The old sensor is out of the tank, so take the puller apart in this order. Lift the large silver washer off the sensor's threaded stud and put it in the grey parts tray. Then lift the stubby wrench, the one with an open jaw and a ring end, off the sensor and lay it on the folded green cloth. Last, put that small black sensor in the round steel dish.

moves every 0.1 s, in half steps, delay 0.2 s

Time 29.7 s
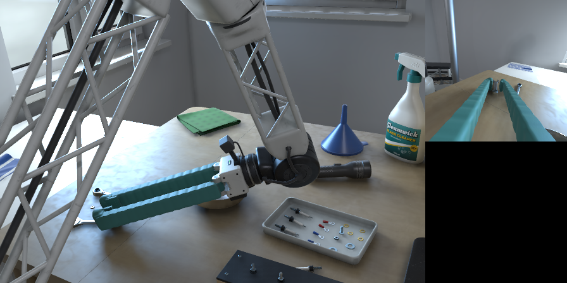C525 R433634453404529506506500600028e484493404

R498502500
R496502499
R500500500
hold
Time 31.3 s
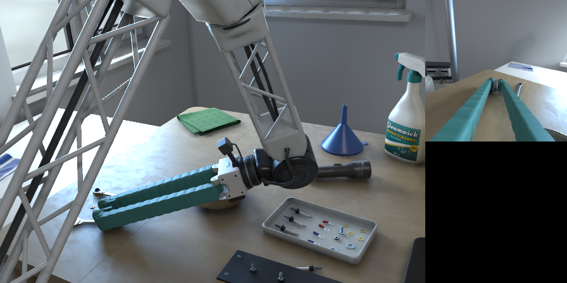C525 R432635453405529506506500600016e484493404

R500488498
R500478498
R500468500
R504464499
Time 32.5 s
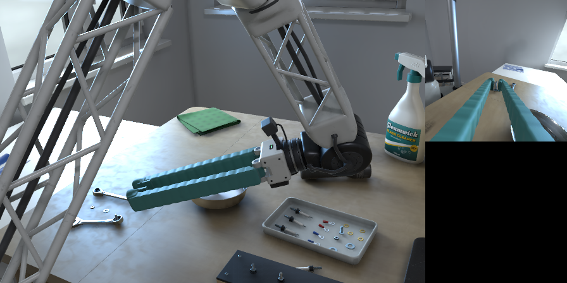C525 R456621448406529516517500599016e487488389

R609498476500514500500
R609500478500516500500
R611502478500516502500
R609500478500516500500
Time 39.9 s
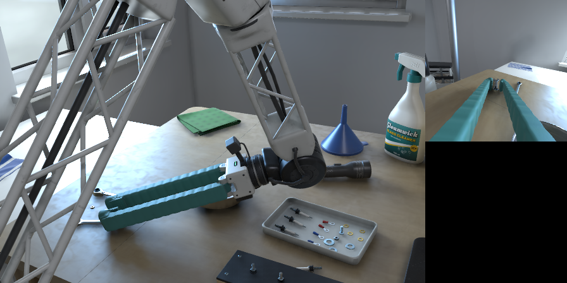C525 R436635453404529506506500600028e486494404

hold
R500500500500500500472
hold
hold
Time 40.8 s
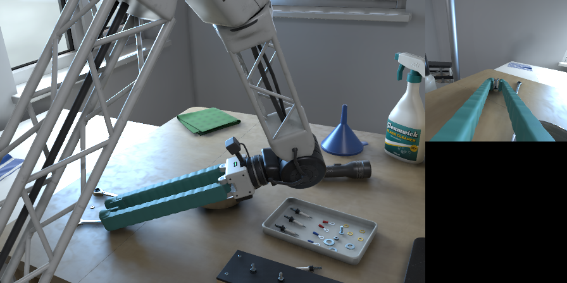C525 R436635453405529506506500600019e486494404

hold
hold
R498490500
R496482499
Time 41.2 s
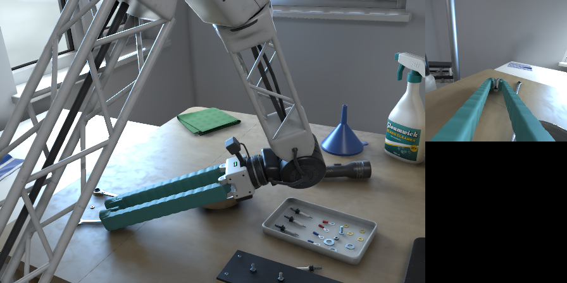C525 R436635453405529506506500600018e486494404

R496478499
R498478500
R500472502502502502500
R504466509502504502500
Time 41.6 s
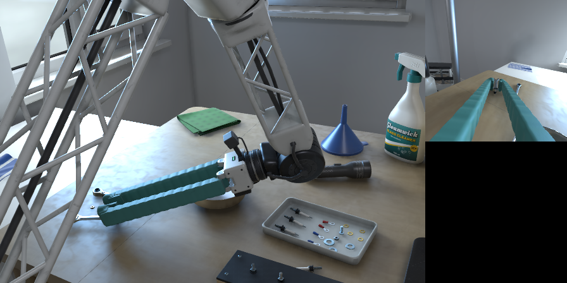C525 R435631453405530506506500600018e484492402

R515462534500506502500
R528464561500510502500
R537472585500514502500
R543480597502520502500
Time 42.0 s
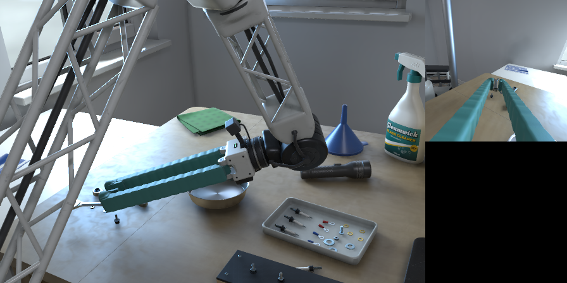C525 R439624460405530509510501600018e480489400

R546488602502522502500
R548492602502524502500
R548496604502526502500
R548498604502528500500
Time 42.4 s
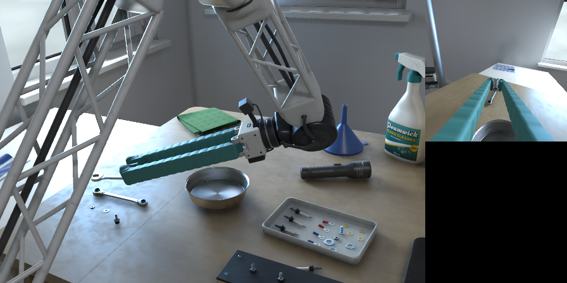C525 R447621478406530518519501598018e482491403

R550500604502528500500
R550500604502528500500
R550500604502528500500
R548500604502530500500
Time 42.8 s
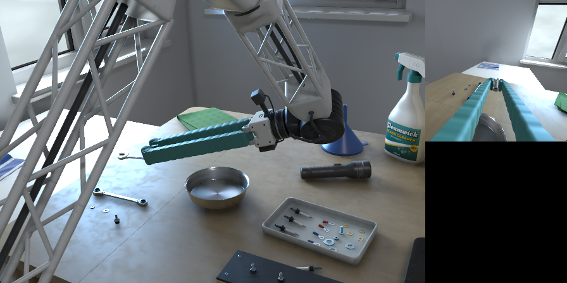C525 R457620499410530533535501594018e485495406

R548500602502530500500
R548500602502528500500
R550502604502528500500
R550502604502528498500
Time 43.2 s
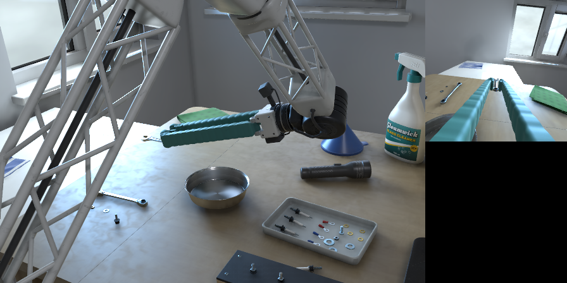C525 R467620521417529548550501586018e487497409

R550500604502528498500
R550500602502528500500
R550504604502528500500
R550508602502526500500
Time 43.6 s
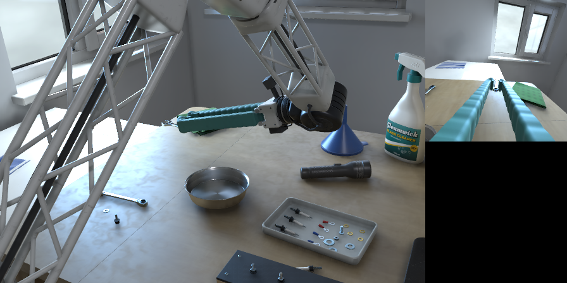C525 R479620546427529562565501576018e488501415

R548512602500524498500
R549514600502522498500
R543520589502520500500
R536526573502518500500
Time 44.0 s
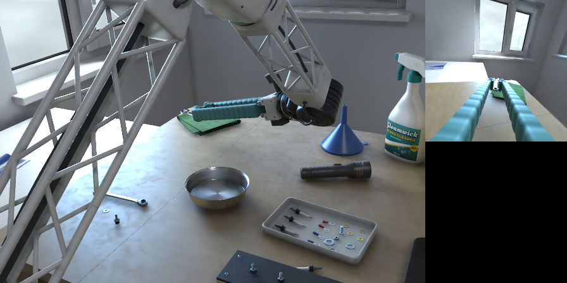C525 R489622567436530571575501566018e488506422

R523528546502514500500
R512528521
R505520505500506500500
R502514500
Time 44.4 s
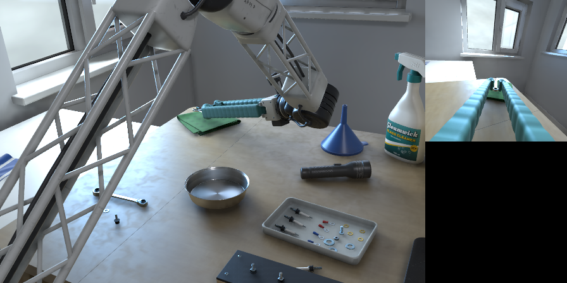C525 R494627577442529576580501561018e490510427

R500508500
R500504500500500498500
hold
hold
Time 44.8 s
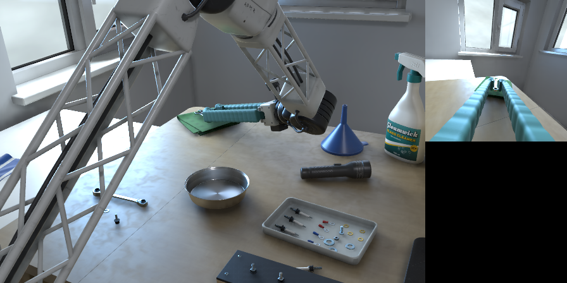C525 R494630578443529577581500559018e490511427

R500500500500500500510
R500500500500500500509
hold
hold
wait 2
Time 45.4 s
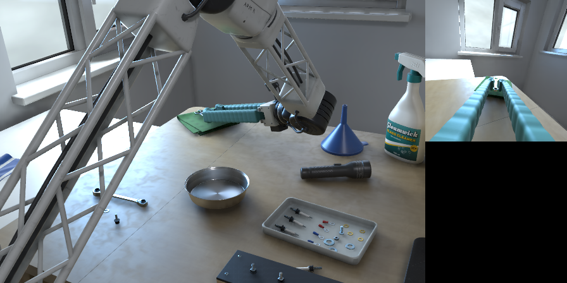C525 R494630578444529577581500559022e490511427

R498496500
R499478496
R495460487496500497500
R482458457491500494500
R466470426486500489500
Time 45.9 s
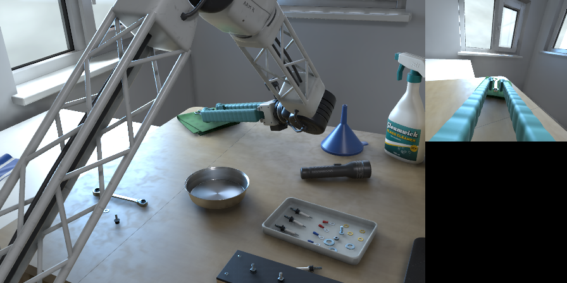C525 R494628578444529577581500559028e489510427

R460480406482500486500
R456488399477498483500
R455494395473496482500
R455496395471496482500
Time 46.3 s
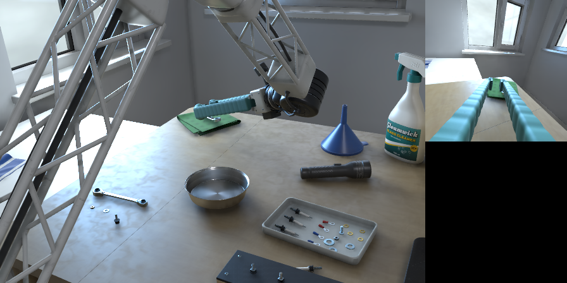C525 R488621564447538575581499558028e479496415

R457498395472498480500
R455500395470496479500
R455500395468496479500
R457502395466498479500
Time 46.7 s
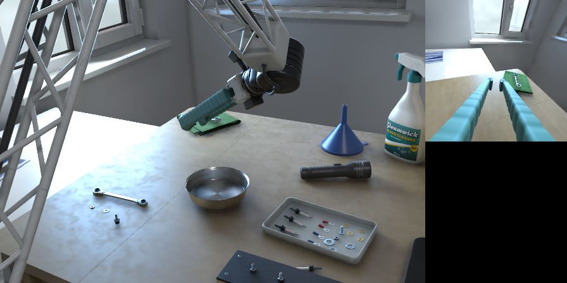C525 R479621543453557567582499558028e461480398

R455500395466498477500
R457500395466496477500
R457500395468496479500
R458500395468498479500
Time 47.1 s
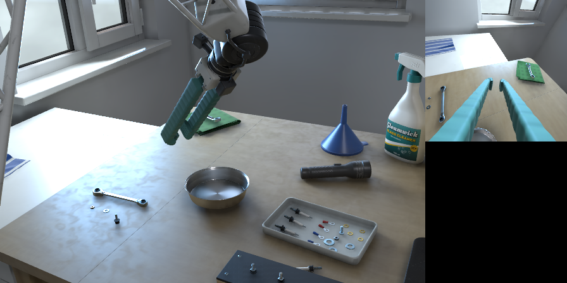C525 R467621518464577552581499558028e437466377

R457502395468498479500
R457500395468498479500
R457502395468498479500
R457502395469498481500
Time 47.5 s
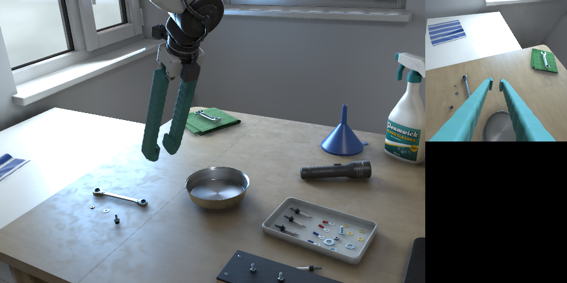C525 R459621498475589537581499559028e425462366

R458504395471498482500
R457506393473500484500
R456510397475500485500
R461514404476500487500
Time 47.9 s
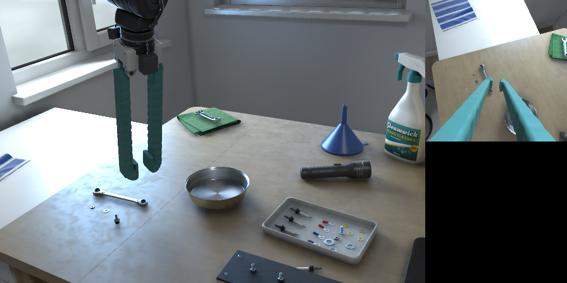C525 R448622473490598517581498559028e411459350

R467520422479500492500
R477526444485500495500
R488524469488498498500
R496516489
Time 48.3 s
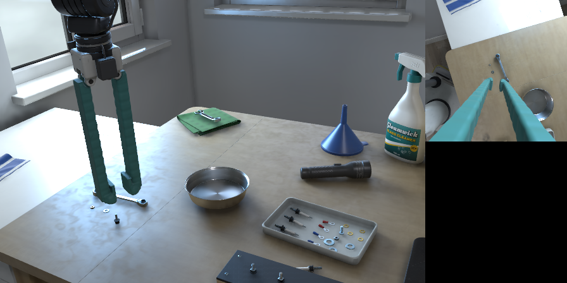C525 R441625457499600505581498559028e407458344

R500512498
R500506500
hold
hold
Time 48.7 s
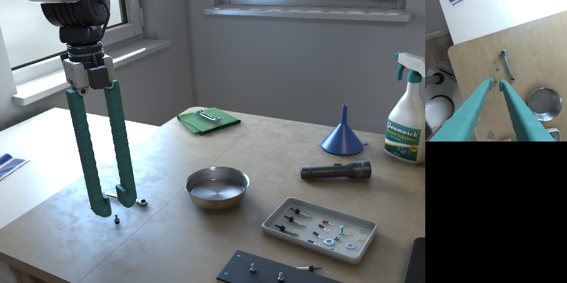C525 R439629452500600500580500559028e408458346

hold
R498514500500500500492
R498526500
R498528500
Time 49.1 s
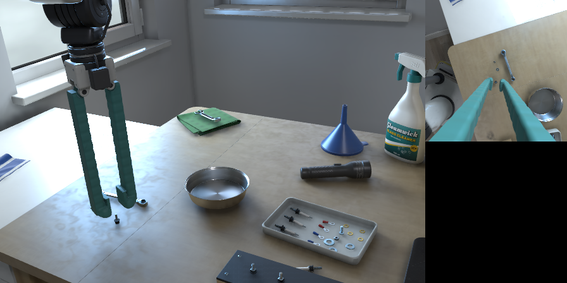C525 R439629453500600500580500559028e408458347

R498522500
R500514500
R500506500
R500502500
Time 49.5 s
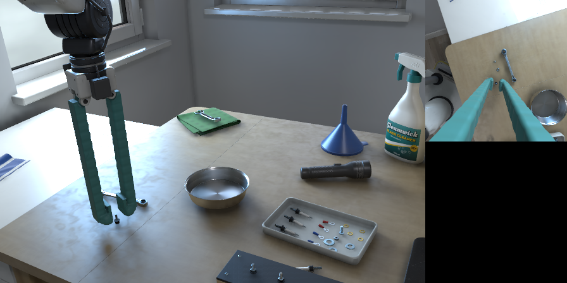C525 R439635453500600499580500559020e409458350

R500502500
R500502500
hold
hold
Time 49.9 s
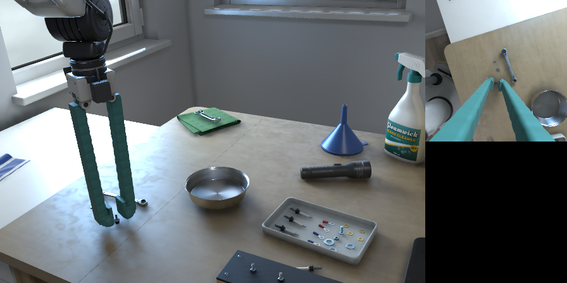C525 R439635453500600500580500559020e409458350

hold
R500500500500500500480
hold
hold
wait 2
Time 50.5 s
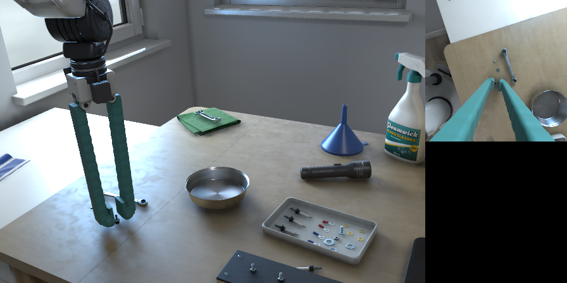C525 R439636453500600500580500559014e409459350

hold
hold
hold
hold
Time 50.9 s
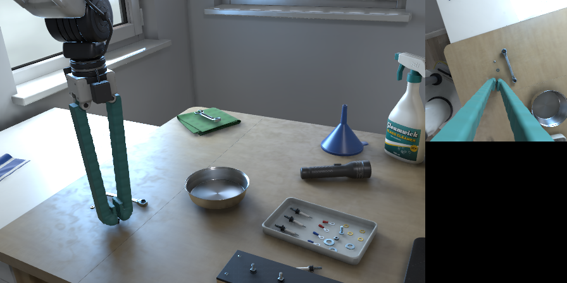C525 R439636453500600500580500559003e409459350

hold
R502478500
R506456501
R525438507
R547436518
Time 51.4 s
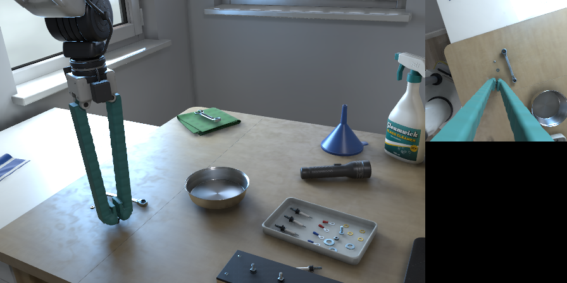C525 R439634453500600500580500559002e409458350

R572446527
R589464533
R601482537
R602492540
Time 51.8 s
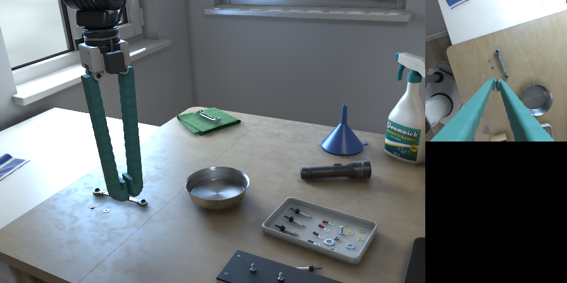C525 R451621457498600500580501559002e411459350

R604498540
R604502538
R602504538
R597508536
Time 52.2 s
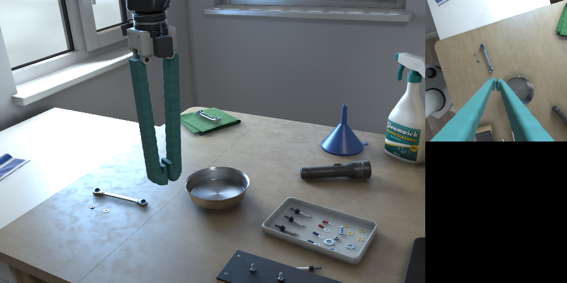C525 R472618465498600500580502559002e420461363

R581510531
R565512524
R540512514
R521510508
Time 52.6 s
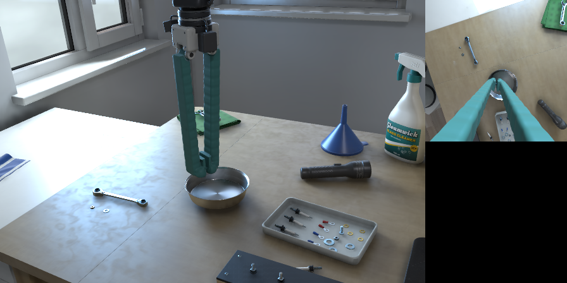C525 R489620471498600499580502559002e428463372

R507508504
hold
R500502500
hold
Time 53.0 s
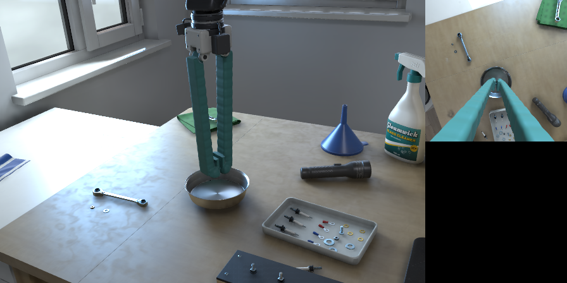C525 R495622473500600499580500559002e431464375

hold
hold
R500516500
R500532500
R500540500
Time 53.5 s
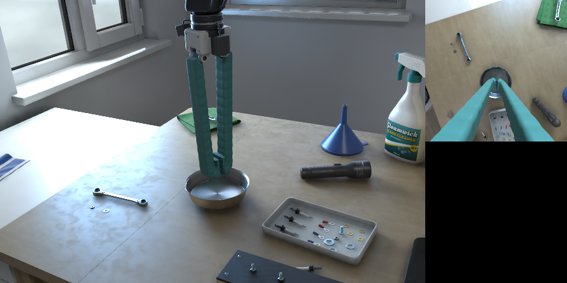C525 R495622473500600500580500559002e431464375

R500534498
R500526498
R500516500
R498508500
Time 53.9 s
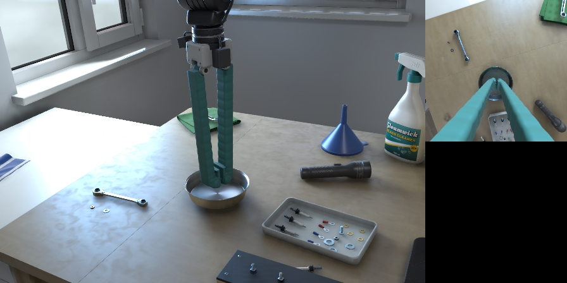C525 R495629473500600499580500559002e432465378

R500504500
R500502500
hold
hold
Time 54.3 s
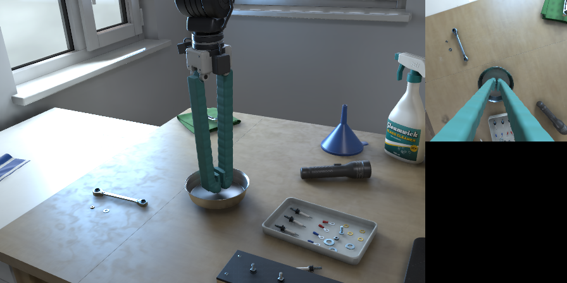C525 R495632473500600500580500559002e433466378

R500500500500500500524
hold
hold
hold
hold
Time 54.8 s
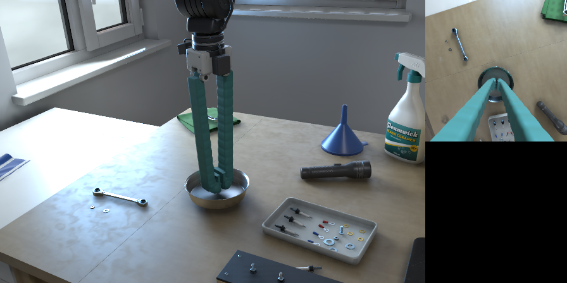C525 R495632473500600500580500559006e433466379

hold
hold
hold
R500496498
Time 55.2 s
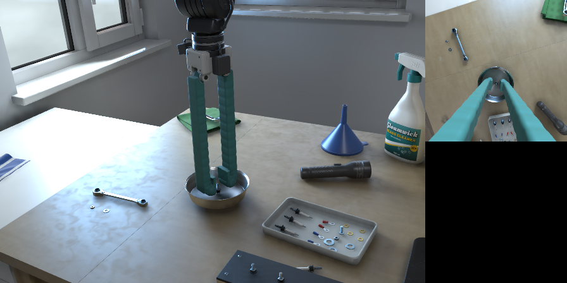C525 R495632473500600500580500559030e433466379

R500480498
R500460500
R500436500
R500418500
R500410500
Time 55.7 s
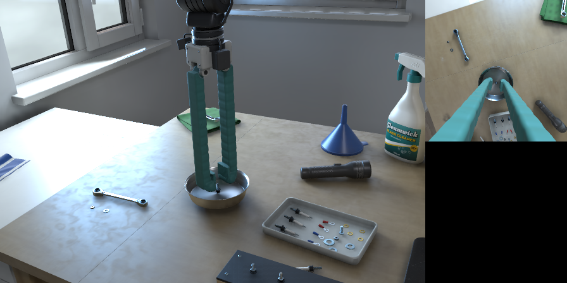C525 R495628473500600500580500559030e432465377

R500416500
R500430500
R500446500
R500470500
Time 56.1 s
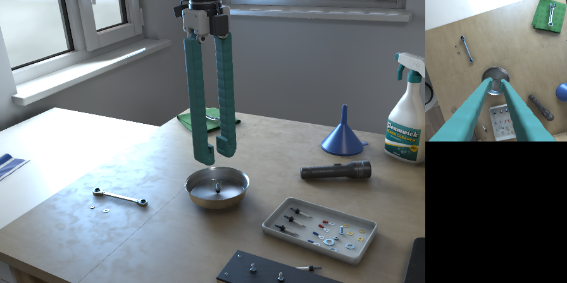C525 R495610473500600500580500559030e428463371

R500484500
R500494500
R500496500
hold
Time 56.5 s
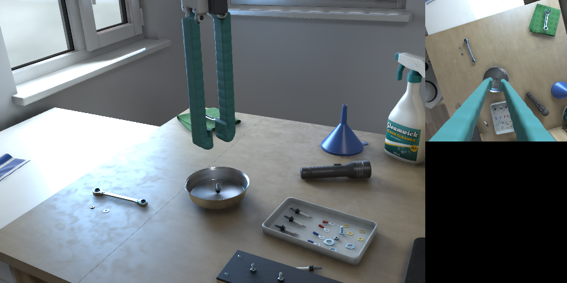C525 R495602473500600500580500559030e427463369

hold
hold
hold
hold
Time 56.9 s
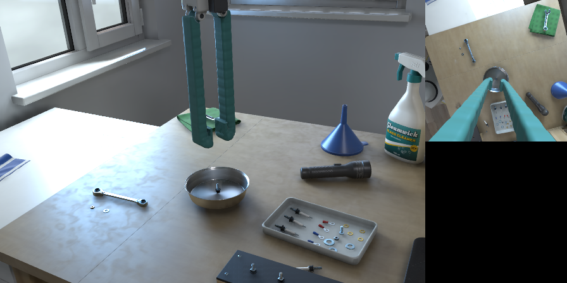C525 R495602473500600500580500559030e427463369

hold
hold
hold
hold
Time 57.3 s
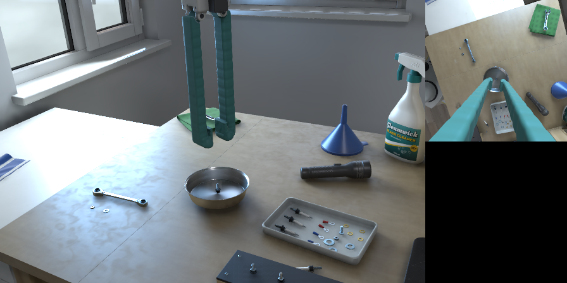C525 R495602473500600500580500559030e427463369

hold
hold
hold
hold
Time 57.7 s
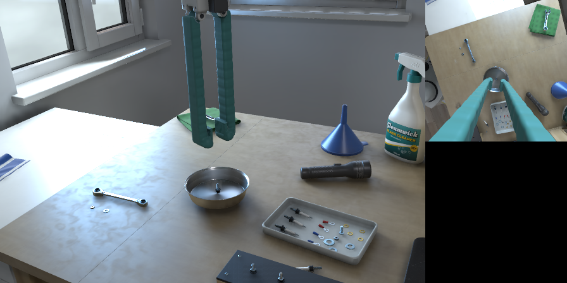C525 R495602473500600500580500559030e427463369

done
